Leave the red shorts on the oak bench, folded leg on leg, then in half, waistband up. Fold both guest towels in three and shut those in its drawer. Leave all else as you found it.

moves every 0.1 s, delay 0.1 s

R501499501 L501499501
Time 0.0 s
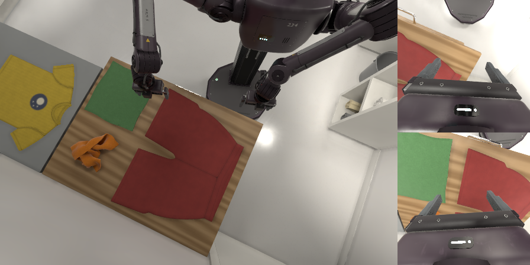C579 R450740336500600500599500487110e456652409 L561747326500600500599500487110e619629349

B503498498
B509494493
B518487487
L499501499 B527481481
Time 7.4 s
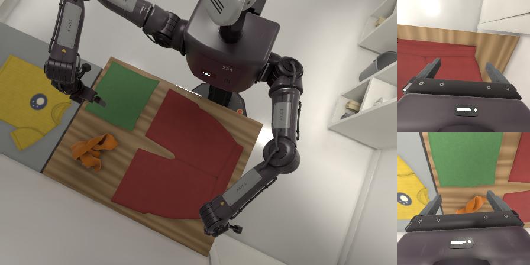C579 R383740331500600500592500461110e408653400 L514761209500600500458500409110e562672265

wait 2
R501499501
R500500502499501500500
R498500502498503500500
R497501503497504500500
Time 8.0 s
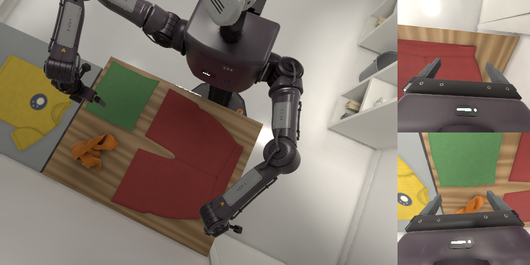C579 R382741331500600499591499459110e408654401 L514761209500600500458500409110e562672265

R496502503496504500500
R495504503496505500500
R495505502495506499500
R495507500494507499500
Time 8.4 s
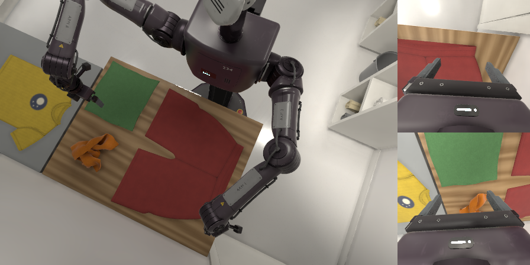C579 R380743332501600492588495452110e407658406 L514761209500600500458500409110e562672265

R496509499494507499500e495520509
R498511497493507498500e494524509
R499512493493507497500e494525507
R501513489493507497500e493528503
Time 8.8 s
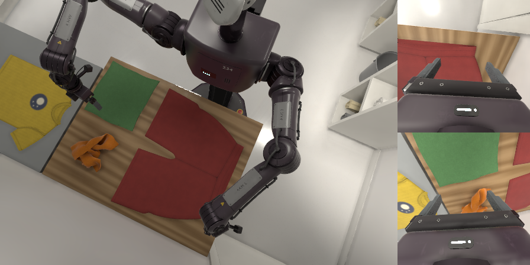C579 R378747330503599483583488445110e406665409 L514761209500600500458500409110e562672265

R504514485493506497500e493531502
R508514480492505497500e493534499
R511514475492504497500e492535494
R513512469493503498500e492532488
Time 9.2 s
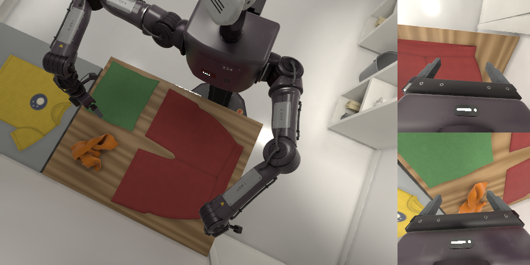C579 R379754322506596472576477440110e403677411 L514761209500600500458500409110e562672265

R516510464493502498500 L502500501
R519508460493501498500e491530479
R520503456493500499500e492527474
R522499455494498500500e492521469
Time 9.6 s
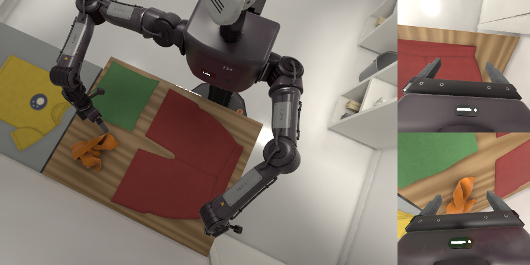C579 R386758305508592462574469441110e400689405 L515761209500600500458500409110e562672265

R525497453495497501500e493516464
R526496452495497502500e495513463
R527498452496497502500e496507458
R527501453498496503500e498503454
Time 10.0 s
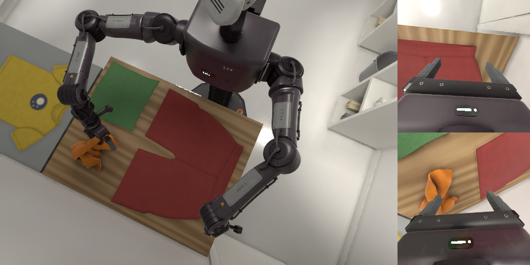C579 R398758281509589455577465447110e397697386 L515761209500600500458500409110e562672265

R526500454499495504500e501500451
R524498457500496506500e503492453
R520496461500496508500e505487456
R516492465499496510500e507486460
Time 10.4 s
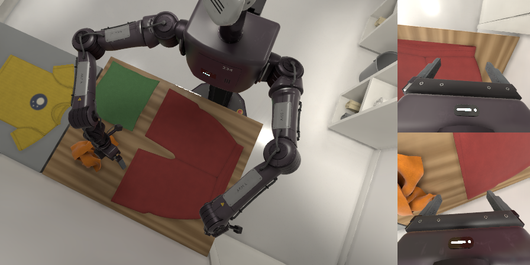C579 R407758262504589456584472453110e398693367 L514762209500600500458500409110e562672265

R512489468499497510500e509483463
R508487471499498511500e511481465 Le495502500
R505486475499498511500e512481471
R502486479499498511500e512482473
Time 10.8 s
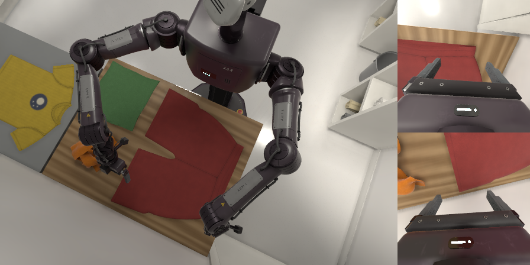C579 R411754249493589455588484456110e401687356 L515761209500600500458500409110e562672265

R500485482499499510500e512483477
R499485486498500509500e510485483
R499487489498500507500e509487486
R499490492499500505500
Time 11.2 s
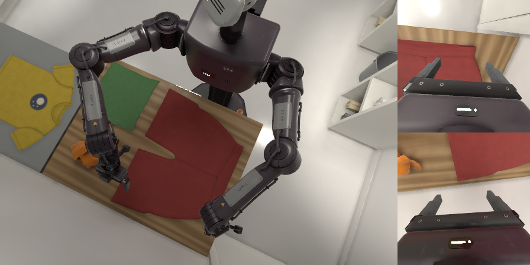C579 R410747241480586453590497457110e406678346 L515761209500600500458500409110e562672265

R499493496499500504500
R500496499
hold
R501499501
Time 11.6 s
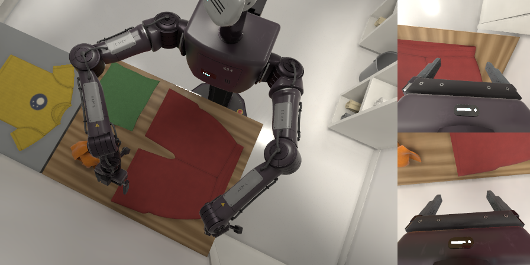C579 R410745239477585452590500457110e407677345 L515761209500600500458500409110e562672265

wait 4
R501499502
hold
R501498502
hold
hold
R500505497501500500489 L501501501500500500489
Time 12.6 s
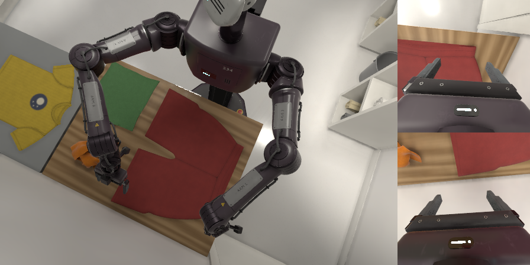C579 R410745240477585452590500457110e406677345 L515761209500600500458500409110e562672265

R498511492501499500470 L500502501500500500470
R496519488 L499505499
R495524486501500500460 L499508499500500500460
R495526485501500499467e513510479 L499511499500500500461
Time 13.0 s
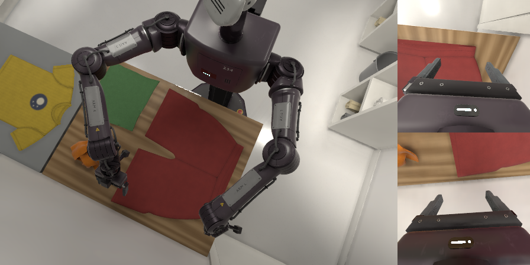C579 R408750236478585453591500458098e408679342 L514763208500600500458500409103e561673265

R495526485501500499470 L500513499500500500464
R495526487 L501515500
R496527488500500500492 L501516501499499500486
R496527489 L500518501
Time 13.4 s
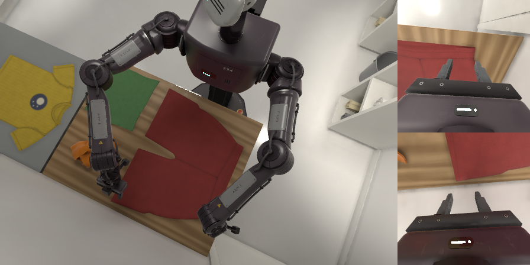C579 R406762229479587455591500458053e413684334 L513769207500600501458501409053e558677265

R496527489 L500519501500500501500
R496528490 L501521502
R496528491 L501521501
R497525493 L501521502
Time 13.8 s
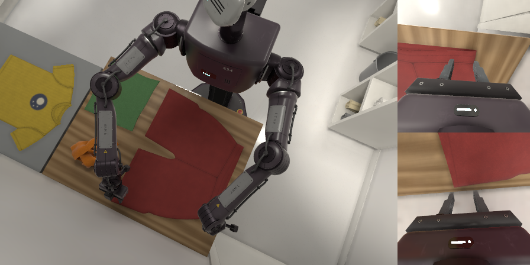C579 R403777223479587455591500458047e421694326 L513779207500600500458500409046e556684264

R498521495500500500497 L501520502500500500497
R498515497 L502517503
R500510499 L502512503
R501505501 L502505502
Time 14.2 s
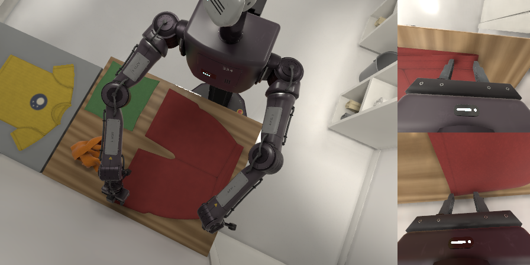C579 R402785220479587455591500458045e426699323 L513787207500600501458500409044e555689265

hold
L502501502
hold
hold
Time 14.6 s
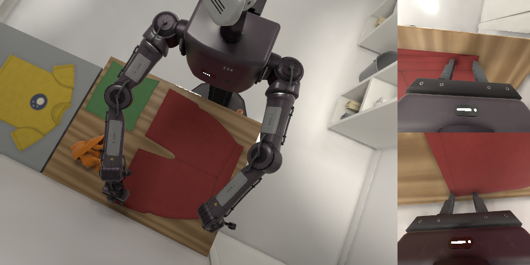C579 R402787220479587455591500458044e427700322 L513788207500600500458500409043e554690265

hold
R501501502 L502503502
R501503502 L502504502
L502504502
hold
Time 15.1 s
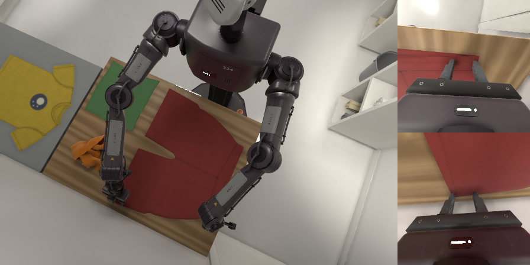C579 R402787220479587454591500458044e427701322 L513788207499600500458500409043e553690265

hold
R501502502500500500496 L502504502500500500496
hold
R501502502501500500490 L502503502500500500490
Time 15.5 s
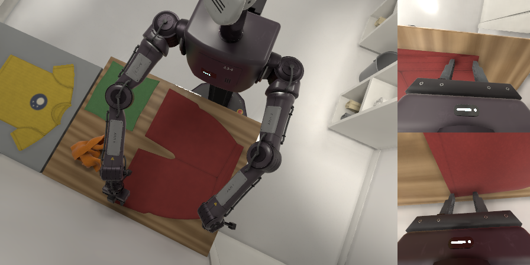C579 R402787220479586454591500458044e427701322 L513788207499600500458500409043e553691265

R502502501 L502503503
R503502501500500500490 L503503504500500499490
R504502501500500500493 L503503505500500499493
R504502501500500499490 L503503506500500500490
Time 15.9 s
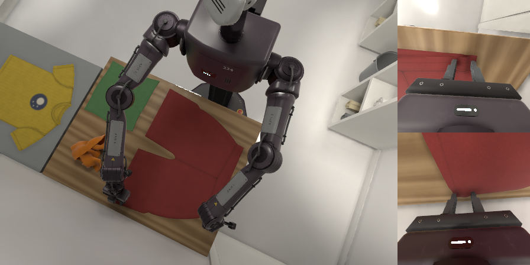C579 R402787220479586454591500458029e428701321 L513788207500600500458500409029e554690265

R504502501 L504503505
R504502501501500500495 L504503505500500500495
R504502501 L504503506
R504502501500500500495 L504503506501500499495
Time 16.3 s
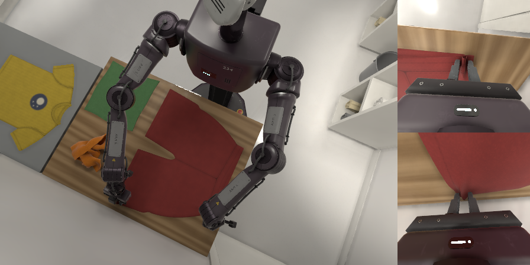C579 R403787219479587455591500458019e429701321 L513788208499600499458499409019e557689264

R504502502 L504503506
R504502502500500500493 L504503505501500500492
R504502501501500500493 L504503506500500500492
R504502501 L504504506
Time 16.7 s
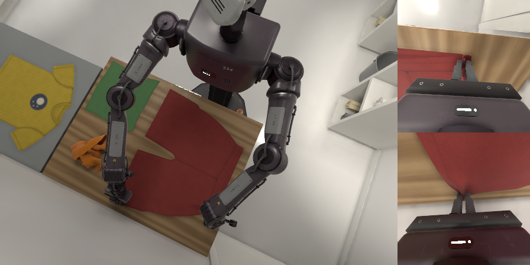C579 R404787219479586454591500458007e429701321 L514788209499600500458499409009e558688264

R505502501500500500500 L505504506
R505502501 L505503507
R504502502
hold
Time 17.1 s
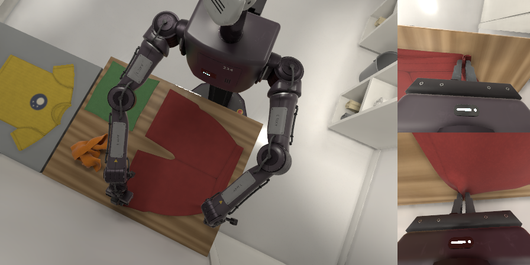C579 R406787218479586454591500458007e430701320 L514788211499600499458499409009e561687263

hold
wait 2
R503496506501499500500 L503500505
R505490509501498500500e492488504 L504497506
R505481513501497502495e486483507 L505492508499500500500
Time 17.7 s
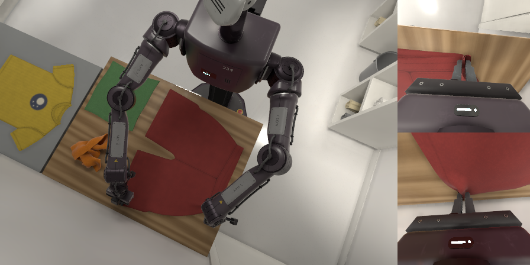C579 R406787219479587455591501459006e428700321 L515788211499600499458499409008e562687263

R506473516501495503500 L505486509
R507471517501494503500 L505485509498500501500
R507474517502494503500 L504486509498500501500
R507476516502492504500 L504488508498500501500
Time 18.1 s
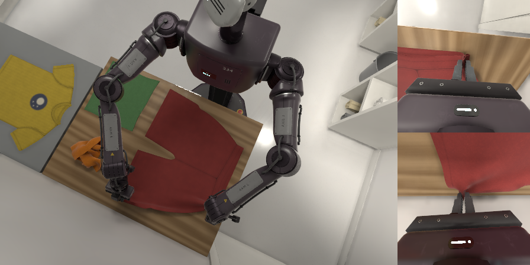C579 R409775225479587454594505466006e418690329 L516783214498600497458496409006e570682262

R507477515502490505500 L504488507498500501500
R507478516503489506500 L505489508498500501500
R507477516503489506500e495482507 L505488508498500501500
R508477516503488506500 L504489509498500501500e513498501
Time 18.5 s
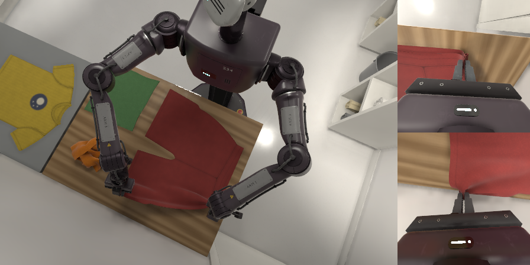C579 R412767231479587454597512479004e413684334 L517778217497600494458493410006e575679262

R508478516504487507500 L504489509497500501500
R507480517504487507500 L505490509497500501500
R507479517503488506500 L504490508498500501500
R508479518503489506500 L504490509498500501500
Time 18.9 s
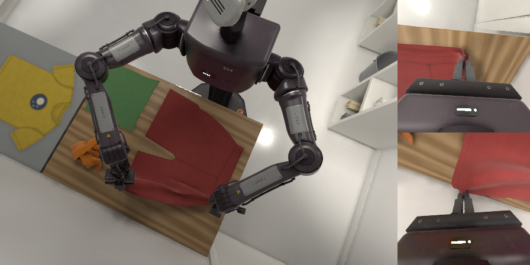C579 R415756238479587455597524501004e410675341 L519773221495599489458488410006e584676263

R508479518503489506500 L504489509497500501500
R508479518503488506500 L505489510497500501500
R509479518503488506500e498485510 L505489510498500501500
R509479519503489506500 L505490509498500501500
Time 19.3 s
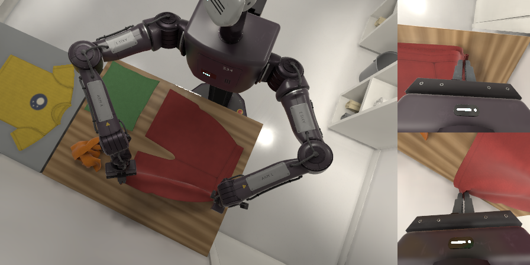C579 R419747246479587455593532519004e407669346 L521769224493599485458484411006e590674265

R509479519503489506500 L506491509497500501500
R509480520503488506500 L505490510497500502500
R509480520503488506500 L505490510
R509481521503489506500 L505491511498500501500
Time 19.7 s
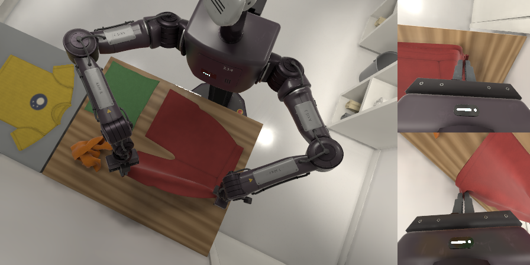C579 R423738254480587455585539536004e406665353 L523764228491598482458479411006e596673266

R509482521503489507500 L505491511497499501500
R510483521503488507500 L505491511497499501500
R510484522503489506500 L506492511497500501500
R510484523503489506500e500491512 L506493511498500501500
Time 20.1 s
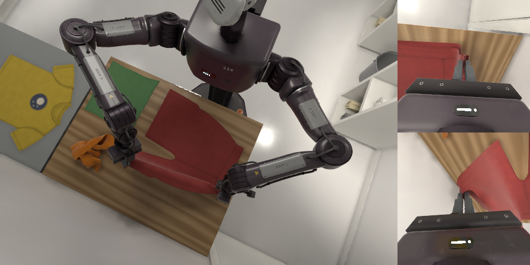C579 R426732262479586454574544550004e405662357 L524761232489597478460476412006e600672268

R510484524503488506500e501489512 L506492511498500501500
R511485524503488506500e502486514 L506492512497500501500
R510486525503489506500e503485515 L506493513497500501500
R511486526503489507500e503487514 L507494513497500501500
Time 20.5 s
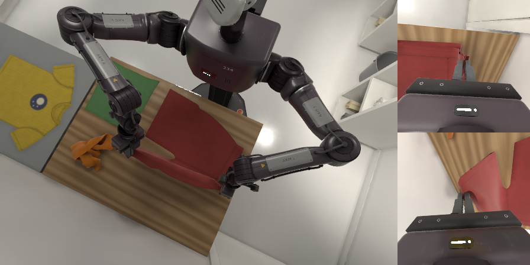C579 R431725272480586454560548564004e405657364 L527758237487596474460471413006e605671270

R511486526504489507500e505485514 L507493512
R510488523503490506500e506484515 L506494511498500500500
R508490521503491505500e506485514 L505496510498500500500
R506493516502493504500e504491510 L504497508498500500500
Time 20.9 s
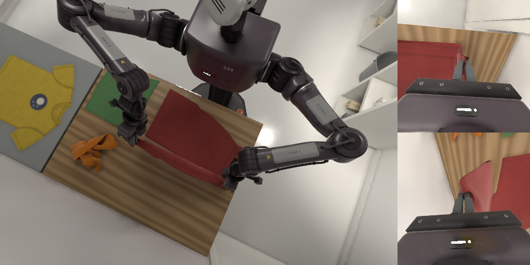C579 R437719283479586454542550575004e407650374 L529755242486594470460467414006e610671273

R504495512502496502500 L503498505
R502497507501498501500 L502499503
L501499501500499500500
hold
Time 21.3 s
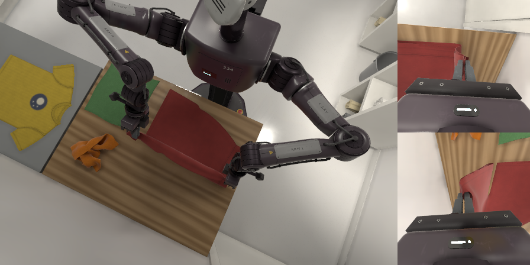C579 R438717287480587454536550579004e407649376 L530754244485594469460466415006e611671274

hold
hold
hold
hold
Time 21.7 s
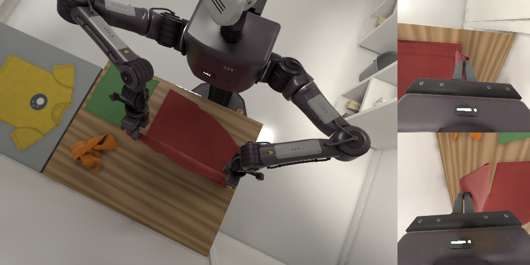C579 R438717287480587454536550579004e407649376 L530754244485594469461466415006e611671274

R499499501
hold
R499499500 L501500499
R499499499 L501500498 B498500500
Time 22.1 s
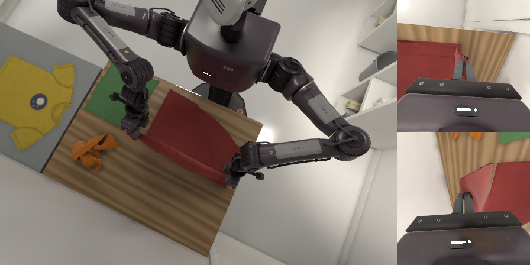C579 R438717287480587454536550579004e407649376 L530754244485594469461466415006e611671274

R498499499 L500500498 B497500500
R498499499 L499500498 B496500500
R497499498 L499500497 B495501500
R496499496 L498500495 B494501500
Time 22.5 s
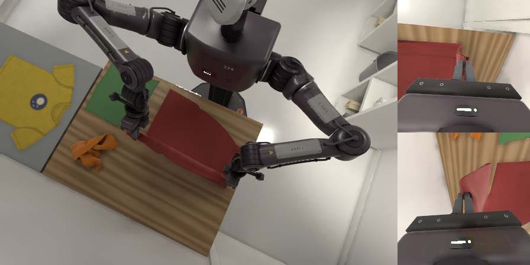C579 R438717287480587454536550579004e408649377 L530754244485594469461466415006e611671274

R497499495 L498500494 B494500500
R496499494 L498500493 B493500500
R495499493 L497500493 B492501500
R495499493 L497500492 B491501500
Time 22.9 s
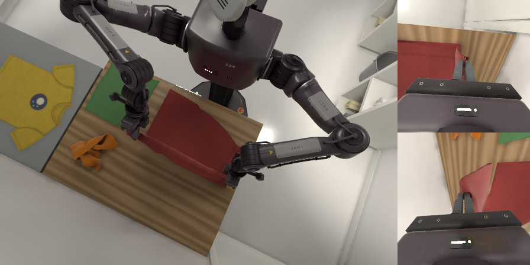C579 R438717287480587454536550579004e410649378 L530754244485594469461466415006e611671276

R495499492 L497500491e490496496 B490501500
R494499491 L496500491 B489501500
R493499490 L495499490 B488501500
R493499490 L495500489 B487501500
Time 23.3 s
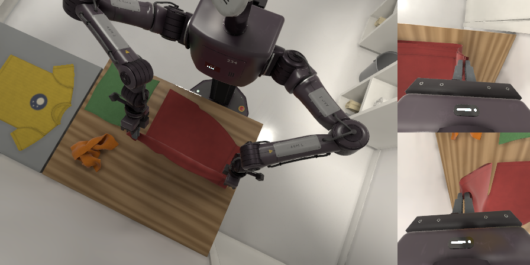C579 R438717287480587455536550579004e412649380 L530754244485594469461466415006e610670279

R493498489 L495500488 B487501500
R493498489 L495499488 B487501500
R493499488 L495500487 B486501500
R492499487e506495489 L494500487 B485501500
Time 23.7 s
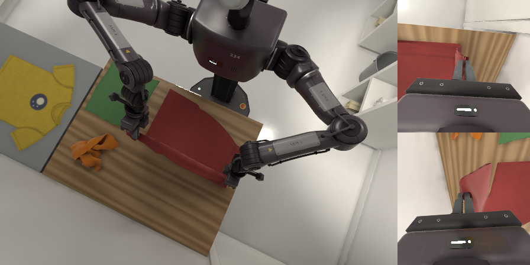C579 R438717287480587455536550579004e415649382 L530754244485594469461466415006e610670282

R492499487e506495488 L494500487 B485501500
R492498487 L494499486 B485501500
R492499487 L493500485 B484501500
R491500486 L493500485 B483501500
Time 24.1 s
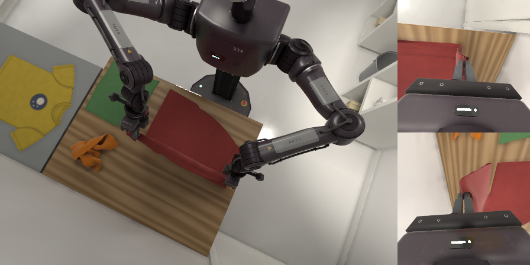C579 R438717287480587455536550579004e419648384 L530754244485594469461466415006e609670287

R491499486 L493500486 B483501500
R491498486 L494499486 B484501500
R491498486 L494499485 B484501500
R491499485 L493500484 B483502500
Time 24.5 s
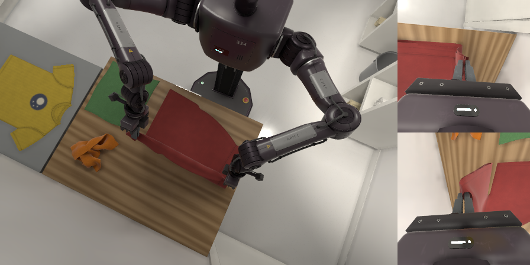C579 R438717287480587455536550579004e425648387 L530754244485594469461466415006e607670293

R491500485 L493501485 B483502500
R491499486 L494500485 B483501500
R492498486 L494499485e482499497 B483501500
R491499487 L493499485 B483501500
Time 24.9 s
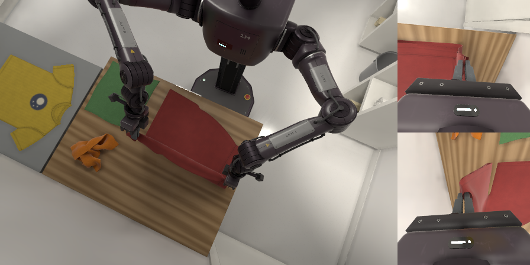C579 R438717286480587455536550579004e430649389 L530754243485594469461466414006e604670298

R491499486 L493499485 B484501500
R491499486e509499485 L493500486 B484501500
R491499486 L494500485 B484501500
R492498487 L495500486 B485501500
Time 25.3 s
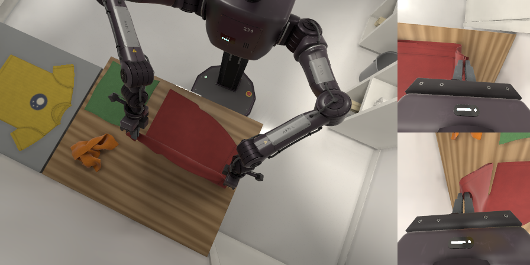C579 R438718286480587455537549579004e434649390 L529754244485594469461466415006e602671302

R492499488 L495500488 B485501500
R492499488 L495500488 B486501500
R492499489 L495500488 B486501500
R492499489 L495500488 B487501500
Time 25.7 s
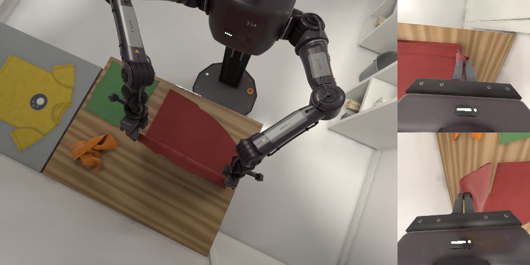C579 R438717286480587455536550579004e440649392 L529754243485594469461466415006e598672309

R493499490 L496500489 B487501500
R494499491 L496500490 B488501500
R494499491 L497500490 B489501500
R494498492 L497499491 B490501500
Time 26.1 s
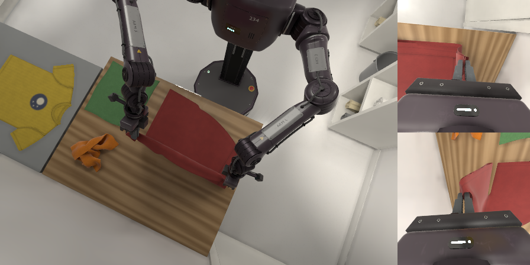C579 R438717286480587455536550579004e445650393 L529754243485594469461466415006e595674314

R494499493 L497500492 B491501500
R494500494 L498500493 B491501500
R495499494 L498500494 B492501500
R496498495 L499499495 B493500500
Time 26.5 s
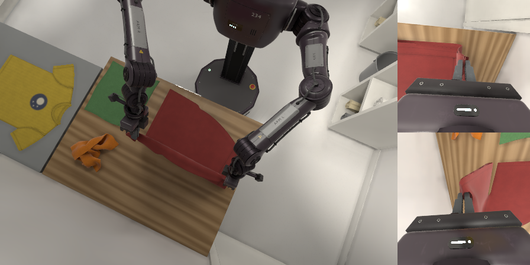C579 R438718286480587455536550579004e447651393 L529754243485594470461466415006e593674317

R496499496 L499499495 B494500500
R496500497 L499500496 B495500500
R497499498 L500500497 B496501500
R498498498 L501500498
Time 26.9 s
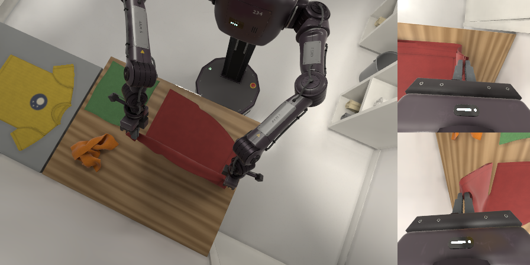C579 R438718286480587455536550579004e450652394 L529754243485594469461466415006e590676320

B498500500
R499499500
hold
R498498502
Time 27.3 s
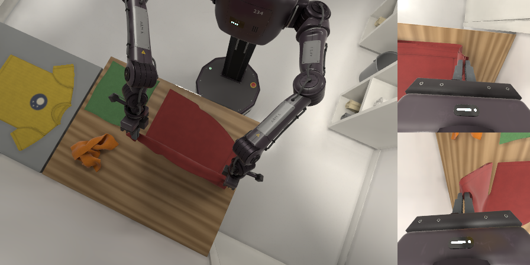C579 R438718286480587455536550579004e451652394 L529754243485594469461466415006e589676321

L502500501
hold
L502500501
hold
